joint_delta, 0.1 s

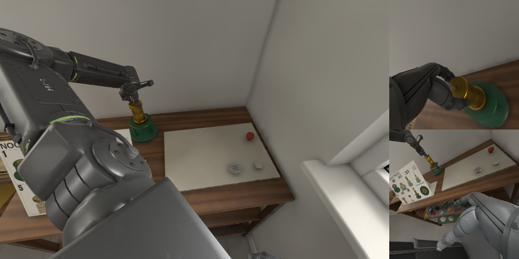R joints 8 47 -41 136 83 -67 40, 203 -28 1015, -79 44 -43, 60 70 -38, 81, tips 13 -10 103, 18 89 104, 3 89 105, -11 90 102, -24 88 86. L joints 34 109 -71 93 61 -50 97, 274 709 1019, -1 -1 -100, -7 -100 1, 51, tips 19 -7 105, 18 -71 105, 3 -70 105, -8 -34 50, -17 -33 46. Torso joints 831. Base. Head 50 47. Camera 100 64 1501, 43 52 -73, 77 -64 0

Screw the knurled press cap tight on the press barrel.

L500496504499498487513485t492461489i501520497m501518495r500500499l500500499 B500500500 E499500
